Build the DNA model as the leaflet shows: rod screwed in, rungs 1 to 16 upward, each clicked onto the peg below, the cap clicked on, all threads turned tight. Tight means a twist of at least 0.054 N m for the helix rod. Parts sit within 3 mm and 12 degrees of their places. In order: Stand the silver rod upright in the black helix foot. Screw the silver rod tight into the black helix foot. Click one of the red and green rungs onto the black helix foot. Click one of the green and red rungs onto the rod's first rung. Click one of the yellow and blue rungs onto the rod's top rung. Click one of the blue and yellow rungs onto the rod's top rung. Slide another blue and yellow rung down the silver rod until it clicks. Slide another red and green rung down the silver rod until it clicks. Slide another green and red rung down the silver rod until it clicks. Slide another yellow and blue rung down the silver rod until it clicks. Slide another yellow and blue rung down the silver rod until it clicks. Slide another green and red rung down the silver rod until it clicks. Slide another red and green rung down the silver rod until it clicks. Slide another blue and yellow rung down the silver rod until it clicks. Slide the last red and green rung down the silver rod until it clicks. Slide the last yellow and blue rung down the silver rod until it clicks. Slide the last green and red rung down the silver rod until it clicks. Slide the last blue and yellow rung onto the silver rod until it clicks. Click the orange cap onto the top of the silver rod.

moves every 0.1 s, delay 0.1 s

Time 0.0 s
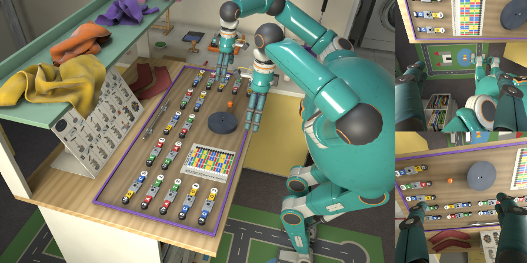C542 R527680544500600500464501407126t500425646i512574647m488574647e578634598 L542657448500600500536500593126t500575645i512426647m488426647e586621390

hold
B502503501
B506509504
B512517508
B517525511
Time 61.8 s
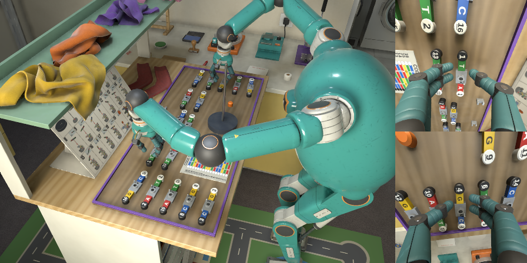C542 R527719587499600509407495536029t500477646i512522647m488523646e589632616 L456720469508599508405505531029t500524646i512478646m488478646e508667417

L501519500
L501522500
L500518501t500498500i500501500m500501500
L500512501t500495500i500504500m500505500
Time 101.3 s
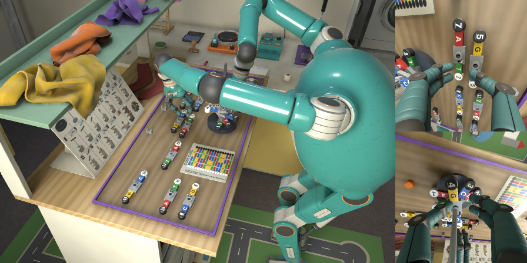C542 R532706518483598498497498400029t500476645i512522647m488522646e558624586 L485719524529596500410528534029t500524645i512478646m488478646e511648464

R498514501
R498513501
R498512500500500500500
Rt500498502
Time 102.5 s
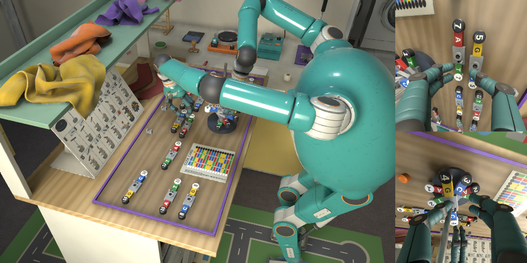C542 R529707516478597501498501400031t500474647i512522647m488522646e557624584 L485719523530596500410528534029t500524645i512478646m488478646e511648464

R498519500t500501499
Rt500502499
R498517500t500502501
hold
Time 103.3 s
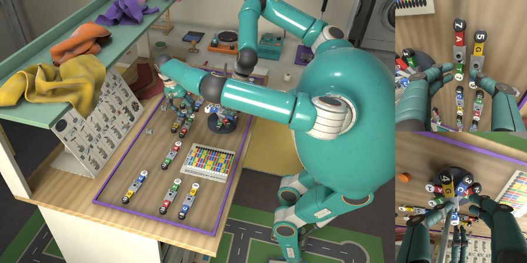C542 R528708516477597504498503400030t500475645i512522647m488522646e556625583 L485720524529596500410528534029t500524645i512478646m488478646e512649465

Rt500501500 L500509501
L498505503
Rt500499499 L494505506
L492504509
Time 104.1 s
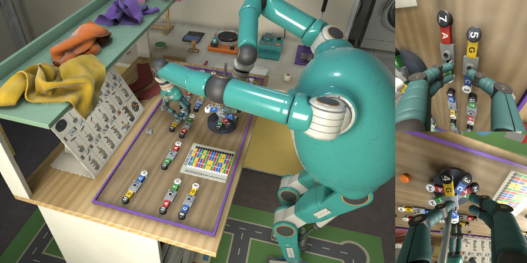C542 R529706516478597501498500400029t500476646i512522647m488522646e558624585 L481724527530596500410528533027t500522645i512478646m488478646e517656475

L489490487503499509500t500500499
L487492484504499511500t500498499
L486496485504499511500t500497499
L487501486504499510500
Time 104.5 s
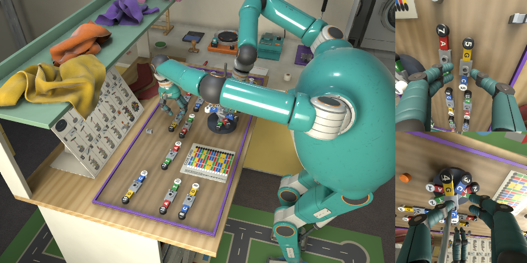C542 R529705516478597501498500400029t500476646i512522647m488522646e558624585 L477719523519598504407516534031t500525646i512478646m488478646e511647462

L492502491503499507500t500499500
hold
hold
hold
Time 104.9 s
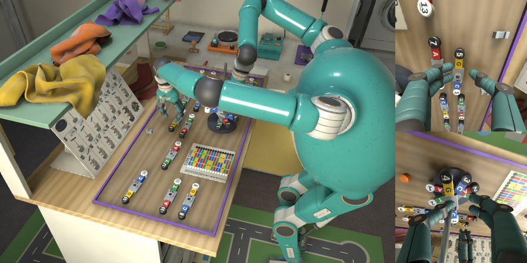C542 R529706516478597501498500400029t500476646i512522647m488522646e558624585 L473719519508599508406505533029t500524645i512478646m488478646e508643453

hold
hold
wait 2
L503505497500503500500
L505509495500505500500
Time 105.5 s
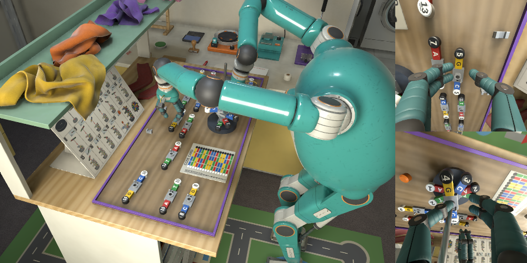C542 R529706516478597501498500400029t500476646i512522647m488522646e558624585 L473719519508599508406505533029t500524645i512478646m488478646e508643453

L504513496
L501515499
L500516500
L500515500t500496500i500503500m500503500
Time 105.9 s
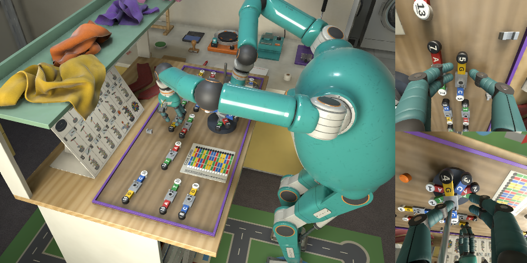C542 R529706516478597501498500400029t500476646i512522647m488522646e558624585 L474725518508599508407505537029t500524645i512478646m488478646e508645452

L500511500t500495500i500504500m500504500
L500506500t500495500m500504500
Lt500495500i500504500m500504500
L500501500t500495500i500504500m500504500
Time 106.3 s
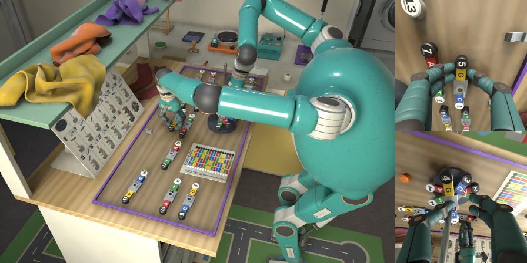C542 R529706516478597501498500400029t500476646i512522647m488522646e558624585 L474729517508599508407505537021t500519645i512481646m488481646e508648452

Lt500495500m500504500
Lt500499500i500499500m500504500
Lt500495498i500502499m500503499
Lt500486494i500510497m500509497
Lt500478489i500516494m500515493
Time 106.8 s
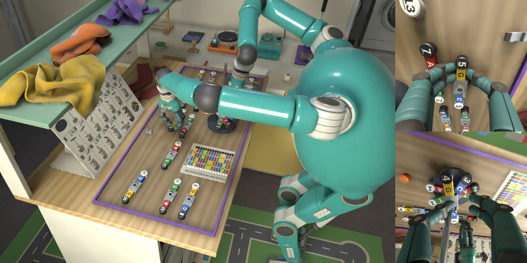C542 R529706516478597501498500400029t500476646i512522647m488522646e558624585 L474729518508599508407505537016t500517646i512483646m488484647e508648452

L501496500t500477489i500517494m500517493
R500499501 L501490500m500517493
R503497505500503499500 L501480501500504500500
R508494511499507498500 L504472502500510499500
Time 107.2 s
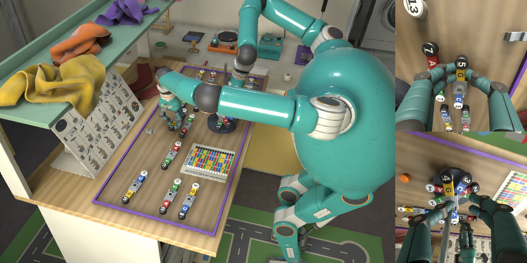C542 R529705516478597501498500400029t500476646i512522647m488522646e558624585 L474727517508599508407505537013t500514645i512485646m488485646e508647452

R518492525498515497500e519490520 L508465504501520499500i500516493
R525493539498523496500 L513461505502530499500e502479501
R520497547497529496500 L516458507502537498500
R509502551497534496500 L518457508501541498500
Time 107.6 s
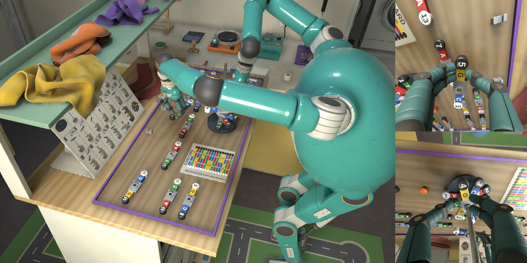C542 R536703527482598503476498403029t500476646i512522647m488522646e566621594 L478713519511599507422505562012t500514645i512485646m488485646e508640452

R493508554498538497500 L519459508501542498500
R479512555500541499500 L519459508501542498500
R473513555501542500500e513508513 L519460507500541497500
R472513555501541500500e508507508 L520462507500541498500
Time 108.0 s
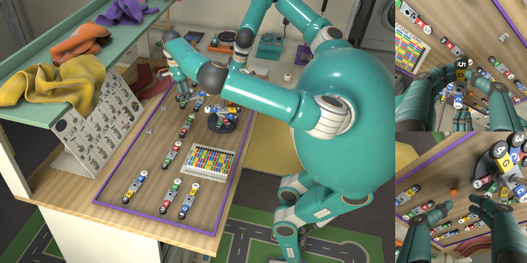C542 R535705550489599508427497431029t500476646i512522647m488522646e578624607 L486694522516599501474503597012t500514645i512485646m488485646e511632455

R472514556500540500500e506510508 L522462507500542498500
R472516555499538500500e503513507 L522463507499543498500
R472517553498535501500e500512505 L521463507499542498500
R474518550497531502500 L522463506499542498500
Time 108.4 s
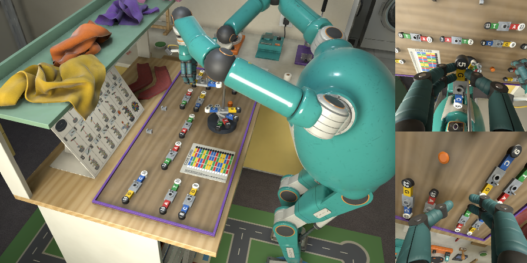C542 R523712575496599512401498486029t500476646i512522647m488522646e581629611 L495677525515598491537503593012t500514645i512485646m488485646e515624462

R480513538498522502500 L522461506499542499500e518473514
R488509524499514502500 L523463507498541499500e524467514
R494504511500507502500 L523463506498542499500e526466512
L524468505498542499500e521474508
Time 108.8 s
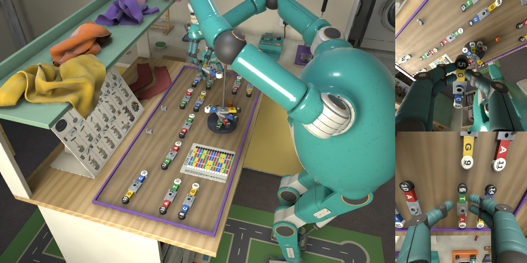C542 R514718592498600510403496522029t500476646i512522647m488522646e581633612 L504660528507598482585503552012t500514645i512485646m488485646e523613468

R500500500500500500500 L526478504498541499500e514482501
L530488504498541499500
L533498503498541500500t500479490m500518492
L535504503498542500500
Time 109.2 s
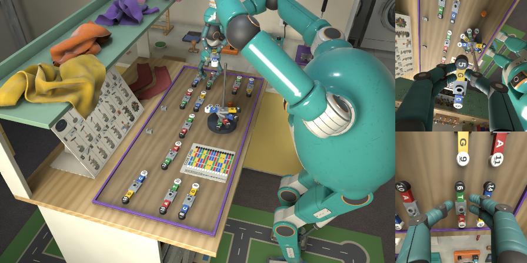C542 R514718593498600510403496524029t500476646i512522647m488522646e581634612 L514650530497598479600503499012t500514645i512485646m488485646e530604469

L535506502498542500500
L533507501498539501500e501495494
L526508499499532501500
L517509498499524500500
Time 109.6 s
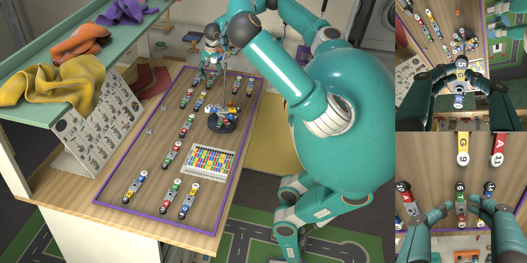C542 R514718593498600510403496524029t500476646i512522647m488522646e581634612 L529652531483597484579504439012t500514645i512485646m488485646e530602466

L506508497499514500500
L499507497500505499500
hold
hold
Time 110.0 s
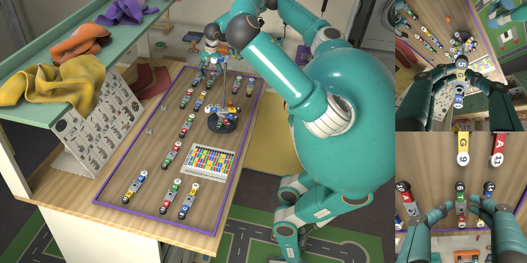C542 R514718593498600510403496524029t500476646i512522647m488522646e581634612 L535655530478597490556504418012t500514645i512485646m488485646e528603464

hold
hold
hold
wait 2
L500504499501500502500
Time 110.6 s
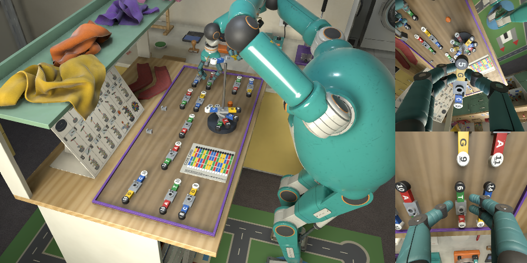C542 R514718593498600510403496524029t500476646i512522647m488522646e581634612 L535656530478597490557504418012t500514645i512485646m488485646e528603464

L499508498502500503500
L497507497502499501500
L495503497502499497500
L496500498505500493500
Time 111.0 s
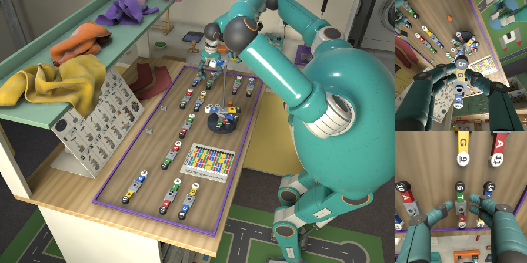C542 R514718593498600510403496524029t500476646i512522647m488522646e581634612 L534658529477597492557507419012t500514645i512485646m488485646e527604462

L498499499507500491500
L499502499506500492500
L499504499504500494500
L500503500
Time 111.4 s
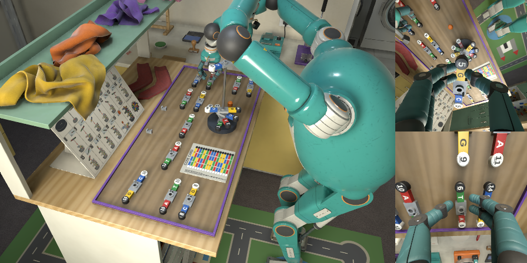C542 R514718593498600510403496524029t500476646i512522647m488522646e581634612 L534658529487599500558508419012t500514645i512485646m488485646e523607457

R500500500
hold
hold
L500522500501500500500e495507498
L500544500e490515497
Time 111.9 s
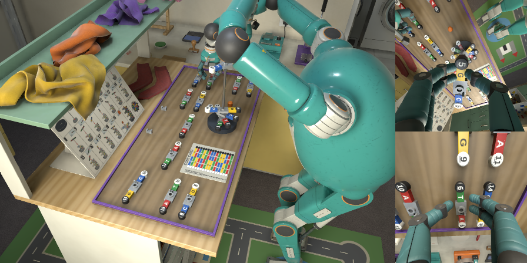C542 R514718593498600510403496524029t500476646i512522647m488522646e581634612 L534659529490599502559507419012t500514645i512485646m488485646e522608456

L499552500501500500500
L500551500
L500550500
L500550500
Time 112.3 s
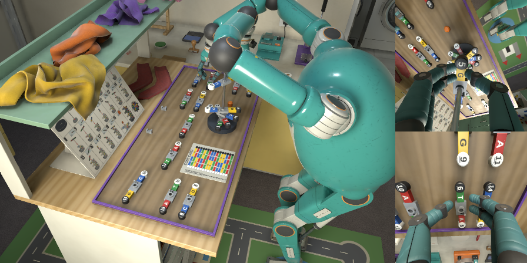C542 R514718593498600510403496524029t500476646i512522647m488522646e581634612 L534680529490599503559508420012t500514645i512485646m488485646e517616456

L500551500e493522506
L500547500
L501532500
L501515500t500484493i500512495m500514494
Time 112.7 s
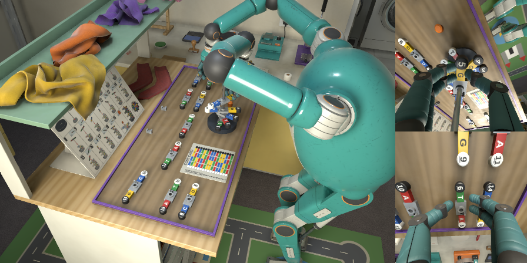C542 R514718593498600510403496524029t500476646i512522647m488522646e581634612 L534702528490599503559508420012t500514645i512485646m488485646e514626459

L500506500t500495498i500504498m500505498
L500504500t500501500i500499500m500499500
Lt500502500i500498500m500498500
Lt500503500i500497500m500497500
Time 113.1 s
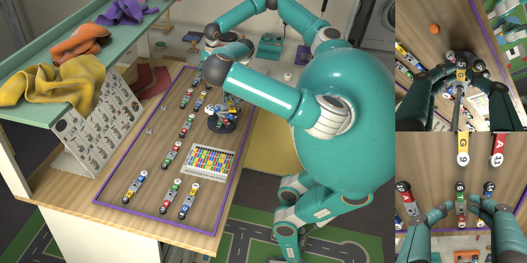C542 R514718593498600510403496524029t500476646i512522647m488522646e581634612 L535706529490599503559508420015t500516645i512484646m488484646e513629460

Lt500504500i500496500m500496500
Lt500506500i500495500m500495500
hold
hold
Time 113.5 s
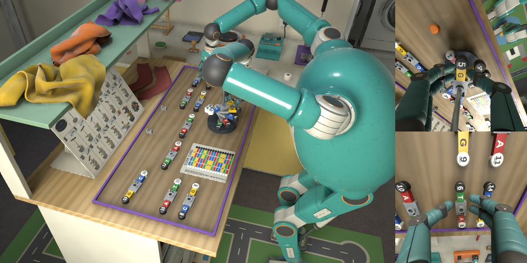C542 R514718593498600510403496524029t500476646i512522647m488522646e581634612 L535707529490599503559508420024t500520645i512480646m488480646e513629460

R500508500 L499494500
R499518500 L499486500
R499521500 L488487503494501502500
R500518500t500502500i500498500m500499500 L473494506486501505500
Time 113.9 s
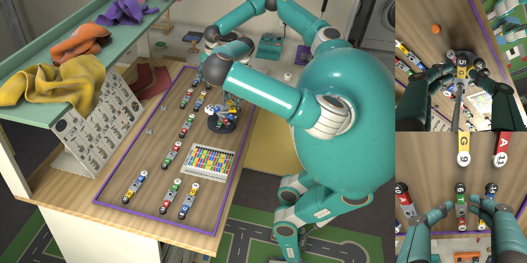C542 R514721593498600510403496524029t500476646i512522647m488522646e580636612 L534705529490599503559509420029t500523645i512478646m488478646e513628459

R500513501t500505500i500495500m500496500 L475502505487501505500
R500507501t500505500 L489508501
R500503499t500505500i500495500m500496500 L497512499499500501500
Rt500505500i500495500m500496500 L498515498
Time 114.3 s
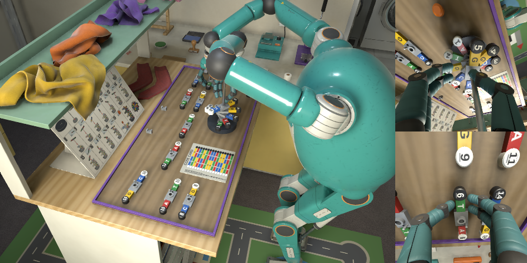C542 R514728593498600510403496524022t500480646i512519647m488520646e578639612 L525704530484598488557499418028t500523645i512478646m488478646e516628466

Rt500505500i500495500m500496500 L497517498
Rt500501500i500500499m500496500 Lt500503502
Rt500502499i500498499m500499500 Lt500504503
Rt500511496i500491497m500493498 Lt500504504
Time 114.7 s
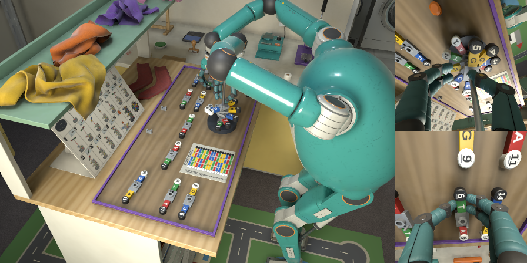C542 R514728592498599510403496524016t500483646i512517647m488516647e578639612 L526705529484598487557498418027t500521643i512478646m488478646e516629467

Rt500520491i500484495m500487495 Lt500505504
Rt500524488i500481492m500483492 L498506500t500505505i500500501
Ri500481492 L499495501t500506505
Rm500483493 L499490501502498501500
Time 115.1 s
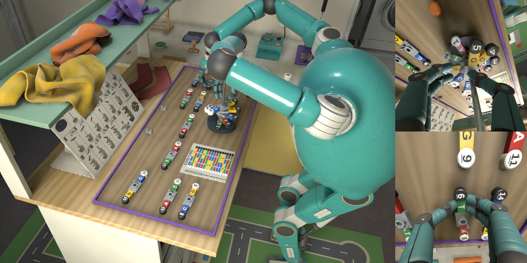C542 R514728593498600510403496524013t500485645i512515646m488515646e578639612 L526704530485598487557498418027t500522644i512477646m488478646e516629467

L499490500502494501500
R500496500 L497492500502485500500t500498498e502493499
R500492500 L494494501501474500500e503495502
R500484499500497500500 L492496502501466500500t500497498e503498505
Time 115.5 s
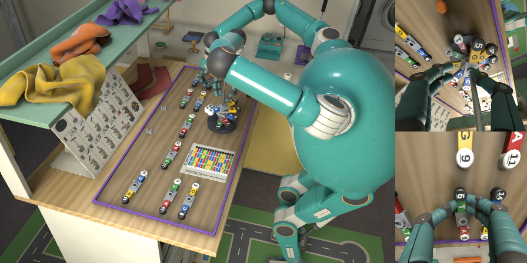C542 R514728593498600510403496524012t500486645i512515646m488515646e578638612 L525701530486598487566500425032t500526648i512477647m488478646e517626466

R501476497501493500500 L491498501501462500500
R502468491501484500500 L490498501501461500500
R502461485502473500500 L489497501502461500500
R503459481502465500500e508480499 L490499500502460500500
